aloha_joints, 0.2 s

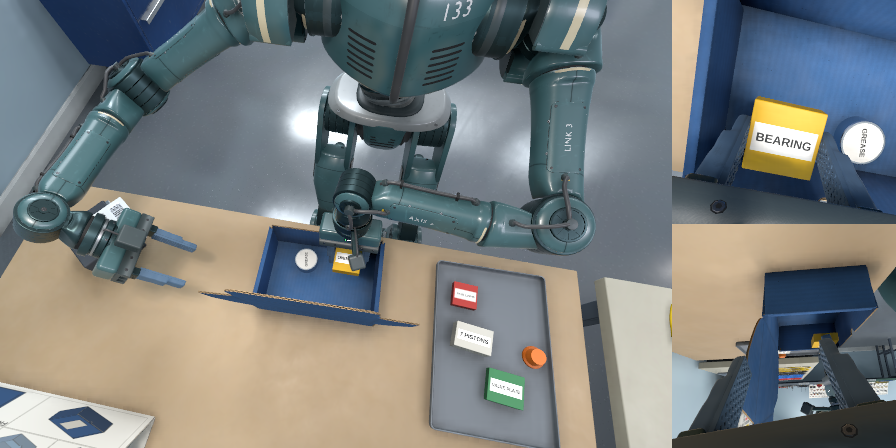R joints 34 56 -23 78 109 -94 89, 465 -322 172, -1 77 -64, -99 -12 -13, 60. L joints 68 10 -92 105 55 -92 95, 371 -34 82, 20 1 -98, 1 -100 -1, 55. Torso joints 417. Base. Camera 599 -21 757, -41 -7 -91, -18 98 1
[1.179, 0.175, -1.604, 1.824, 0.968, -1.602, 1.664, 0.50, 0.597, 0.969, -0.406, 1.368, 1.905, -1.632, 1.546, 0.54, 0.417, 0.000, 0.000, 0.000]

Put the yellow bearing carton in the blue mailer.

[1.127, 0.171, -1.659, 1.769, 0.902, -1.529, 1.655, 0.45, 0.595, 0.969, -0.405, 1.368, 1.905, -1.631, 1.545, 0.54, 0.417, 0.000, 0.000, 0.000]
